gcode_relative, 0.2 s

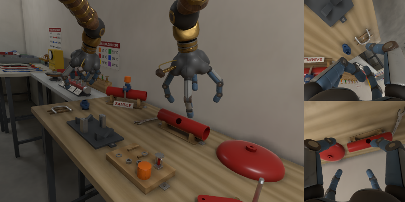R 757 -254 1075, 40 0 -92, 80 48 35, 143, tips 0 -85 179, 78 0 179, 0 78 179, -78 0 179. L 567 248 1038, -2 46 -89, -99 -15 -6, 100, tips 0 60 179, -26 0 125, 0 -60 179, -60 0 179. Base. Camera 199 -593 1238, 69 67 -29, 71 -69 9

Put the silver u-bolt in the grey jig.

T1 G91 G1 X10.5 Y35.0 Z-32.7 A-5.0 B-6.0 C8.7 S125.3
T1 M100 (thumb) 0.0 6.1 0.0
T1 M100 (index) -6.8 0.0 0.0
T1 M100 (middle) 0.0 -6.8 0.0
T1 M100 (ring) 6.8 0.0 0.0
T2 G91 G1 X-30.1 Y-2.1 Z-39.4 A7.4 B3.1 C-3.8 S100.0
T2 M100 (index) 0.4 0.0 -3.5
